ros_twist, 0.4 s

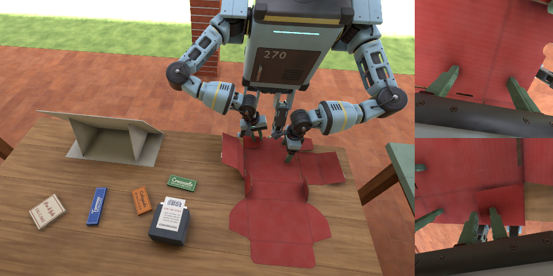R 342 -79 32, 4 34 -94, 8 -94 -34, 22. L 390 53 15, 0 -1 -100, -100 -5 0, 90. Base. Camera 1016 -225 867, -61 -8 -79, -13 99 0

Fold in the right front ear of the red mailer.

right_twist: {linear: {x: -0.005, y: -0.016, z: 0.160}, angular: {x: -0.15, y: 0.01, z: 0.00}}
right_gripper: {position: 0.022}
left_twist: {linear: {x: 0.000, y: 0.000, z: 0.000}, angular: {x: 0.00, y: 0.00, z: 0.00}}
left_gripper: {position: 0.090}
cmd_vel: {linear: {x: 0.000, y: 0.000}, angular: {z: 0.000}}
